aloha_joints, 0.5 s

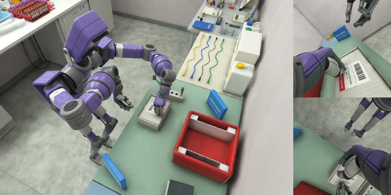R joints 143 29 -93 134 -90 87 108, 407 -49 163, 84 -2 -54, -54 3 -84, 20, tips 15 29 124, 24 64 125, 7 64 125, -10 41 66. L joints 104 41 -71 92 106 -63 -42, 531 54 74, 1 -14 -99, -9 99 -14, 0, tips 13 -47 122, 21 -52 126, 4 -52 125, -12 -51 122. Torso joints 376. Base. Camera 772 -593 993, -28 59 -76, 90 43 0
[1.814, 0.718, -1.235, 1.605, 1.858, -1.099, -0.734, 0.00, 0.013, -0.047, 0.122, 0.021, -0.052, 0.126, 0.004, -0.052, 0.125, -0.012, -0.051, 0.122, 2.503, 0.504, -1.631, 2.346, -1.562, 1.517, 1.877, 0.21, 0.015, 0.029, 0.124, 0.024, 0.064, 0.125, 0.007, 0.064, 0.125, -0.010, 0.041, 0.066, 0.376, 0.000, 0.000, 0.000]

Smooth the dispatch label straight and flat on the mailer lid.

[1.823, 0.742, -1.222, 1.660, 1.853, -1.107, -0.691, 0.00, 0.017, -0.059, 0.117, 0.020, -0.041, 0.121, 0.004, -0.046, 0.123, -0.012, -0.051, 0.122, 2.504, 0.503, -1.630, 2.348, -1.561, 1.517, 1.879, 0.21, 0.015, 0.028, 0.124, 0.024, 0.064, 0.125, 0.006, 0.065, 0.125, -0.010, 0.041, 0.065, 0.376, 0.000, 0.000, 0.000]
